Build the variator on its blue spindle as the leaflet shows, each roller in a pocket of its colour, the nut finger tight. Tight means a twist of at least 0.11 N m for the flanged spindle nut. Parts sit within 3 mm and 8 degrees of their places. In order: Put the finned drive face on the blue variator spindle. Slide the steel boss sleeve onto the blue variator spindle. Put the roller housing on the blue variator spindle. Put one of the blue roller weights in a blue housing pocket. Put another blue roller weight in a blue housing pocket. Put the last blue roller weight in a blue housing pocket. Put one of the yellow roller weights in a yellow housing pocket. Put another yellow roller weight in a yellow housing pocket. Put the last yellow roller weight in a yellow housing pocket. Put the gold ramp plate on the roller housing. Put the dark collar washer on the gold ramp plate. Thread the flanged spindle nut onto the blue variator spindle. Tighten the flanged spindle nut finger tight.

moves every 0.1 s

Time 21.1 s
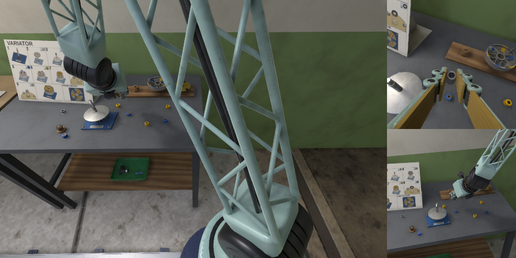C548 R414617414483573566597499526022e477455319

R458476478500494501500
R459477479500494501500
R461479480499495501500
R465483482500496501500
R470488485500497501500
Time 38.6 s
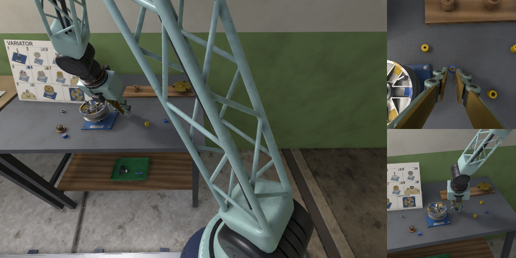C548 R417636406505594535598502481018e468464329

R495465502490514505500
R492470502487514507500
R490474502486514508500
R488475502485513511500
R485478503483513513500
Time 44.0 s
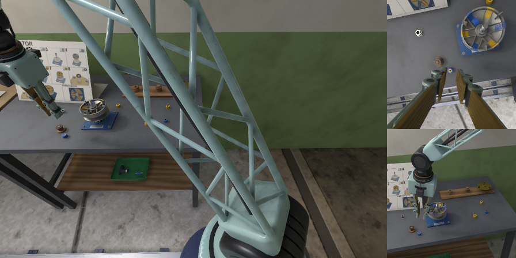C548 R361614375491599514594512469025e454466316

R479528474518490486500
R483531480515492489500
R491530489510494492500
R497526496505497496500
R501516500502499498500
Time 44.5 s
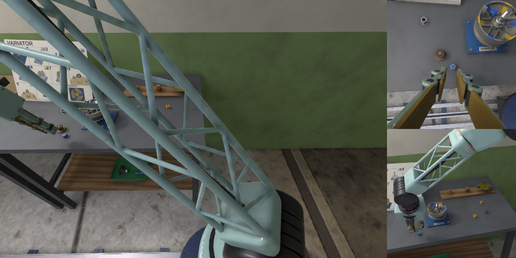C548 R354629367506594535599500483025e436476306

hold
hold
R500500500
R500501500500500500506
R501509502
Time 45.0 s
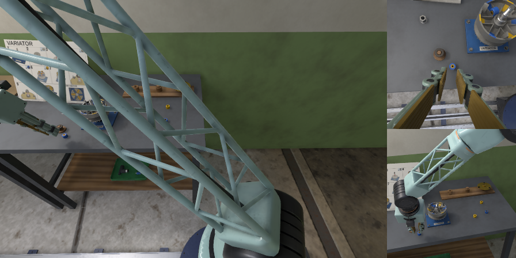C548 R354630367506593535599500483025e435476306

R502519505
R502526507
R502525507
R501521505
R501516504
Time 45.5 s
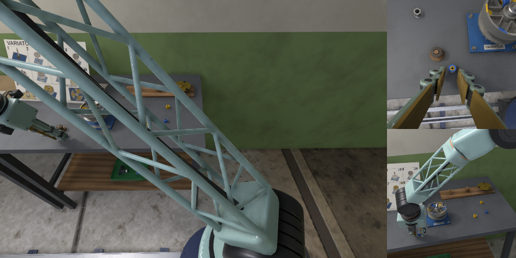C548 R355642370507593535599499483031e430482310

R501508503500499501500
hold
hold
hold
R500501500500500500490
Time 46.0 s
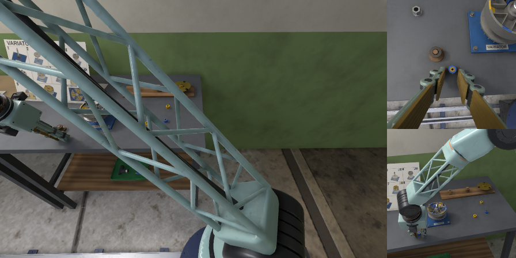C548 R355644370506593535599500484031e430482311

R500501500500500500490
R500501500500500500490
R500501500500500500490
hold
hold
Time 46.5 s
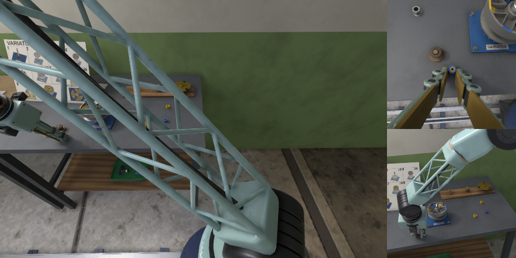C548 R355644370506593535599500484019e430482311

hold
hold
hold
hold
R500490500
R500478500
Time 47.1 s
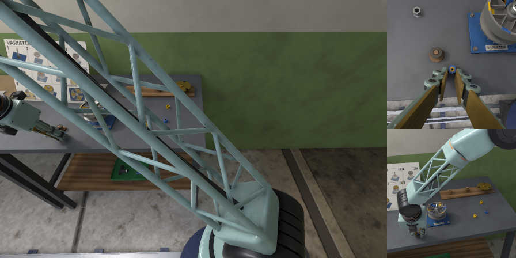C548 R355641370506593535599500484018e430482310

R502465501495501500500
R505460504489501500500
R510457509481501500500
R515457514476501501500
R520463520472502501500
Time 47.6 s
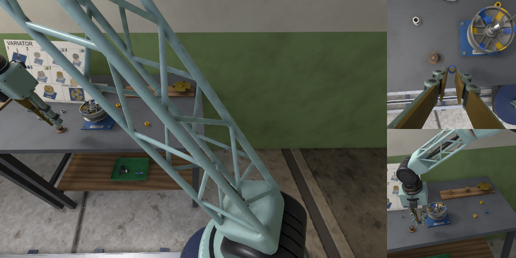C548 R360620375505599511599497483018e443474317

R525470524470502501500
R528478527469501501500
R530484529469501501500
R532488531468501501500
R534490534466502501500
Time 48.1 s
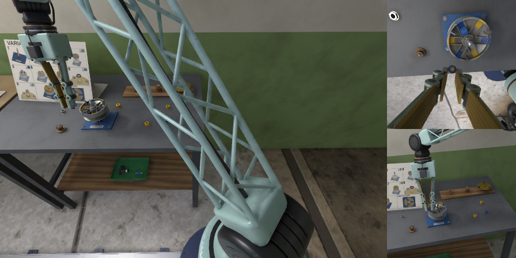C548 R376610389502592460598491484018e452482345

R537490536466502501500
R539493536467501501500
R538498534471501501500
R532509527477500500500
R525519518483500500500
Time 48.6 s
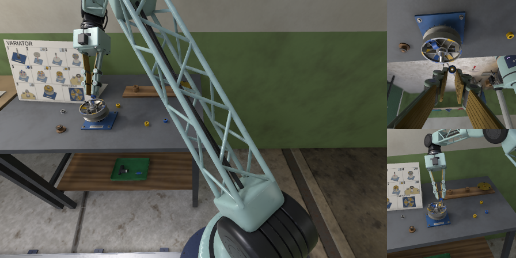C548 R393609405499565424598486487018e457507379

R513523507490500500500
R506521501
R501512497
R500505499501499499500
hold
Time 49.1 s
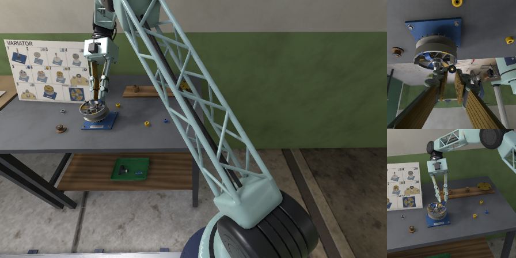C548 R396616406500560420598485489018e457516386

hold
R500506497
R500512495
R499513494
R499509496
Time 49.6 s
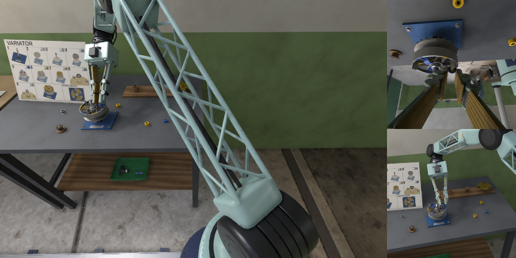C548 R396620404500559419598485489018e456517386

R500506497
R500505498
R500503499
hold
hold
R500500500500499500510
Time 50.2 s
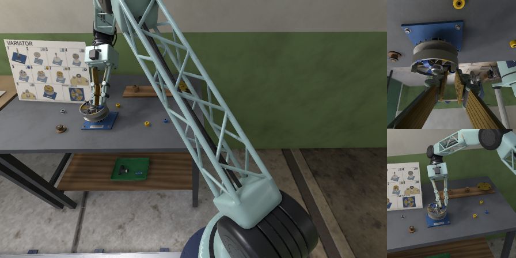C548 R396622403500560420598485489018e456517385

R500500500500499500506
hold
hold
hold
hold
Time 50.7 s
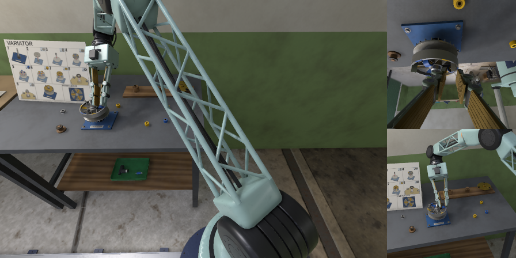C548 R396622403501560420598485489025e455517385

R500500499
R500500498
R500500497
R499500497
R499500497
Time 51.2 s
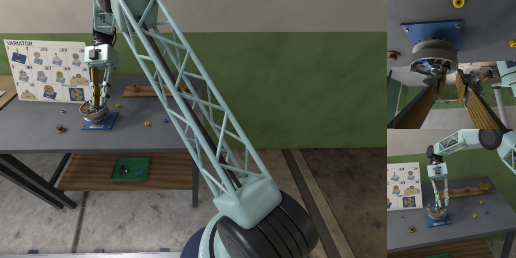C548 R396621403500560420598485489024e455516385

hold
hold
R499501499
R499499499
R499490501
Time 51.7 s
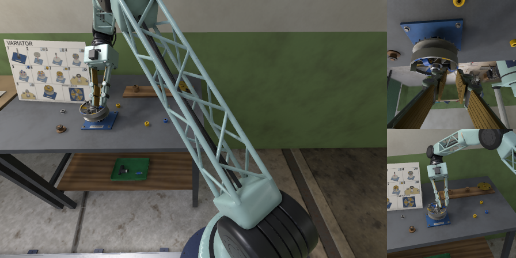C548 R396621403500560420598485489024e455516385

R501479503501500500500
R508469504504501499500
R518465503508503498500
R528474499512504497500
R535486496515505495500
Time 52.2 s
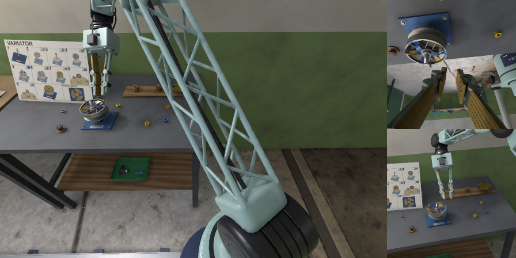C548 R404608403499569428597483482025e463501377

R537495494517505494500
R538499494520505493500
R538504493522505493500
R537506492523505492500
R538507492525506491500
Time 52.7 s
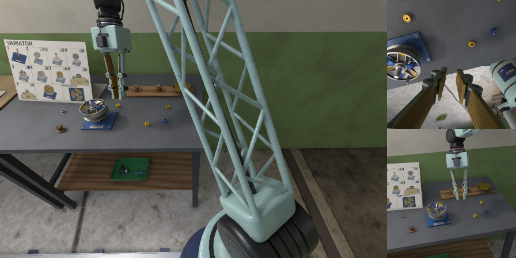C548 R424609400500589455592482465025e478474357

R539507492527507491500
R542507491528507490500
R546509490530508489500
R546511490530508489500
R541514491526506491500
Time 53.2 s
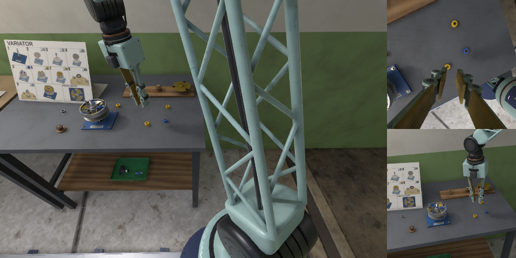C547 R447615395511599500583491445025e491454328

R536517493522505492500
R531522495519505492500
R524527496516504493500
R514529499512503495500
R507525500507502497500
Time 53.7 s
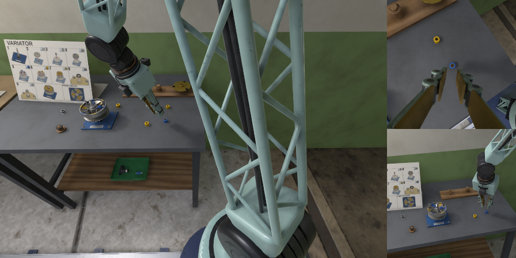C548 R460627393521594526578500437025e490451320

R502516500504501498500
hold
hold
hold
R500503501499500500506
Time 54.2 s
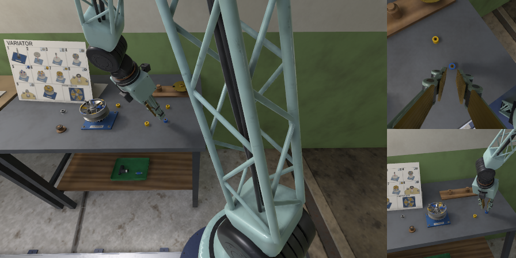C548 R460630393522593528577501437025e486453322

R502511503
R504521505
R505526505
R504525505501500500500
R503520504
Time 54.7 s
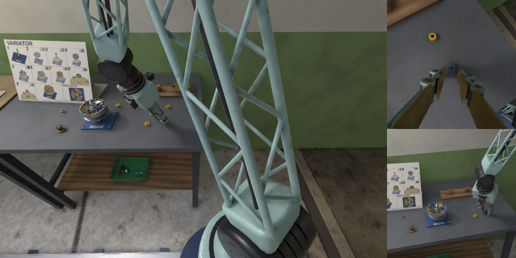C548 R462641396523593527577500436031e481458330

R502514503
hold
R500502501
hold
hold
R500501500500500500490
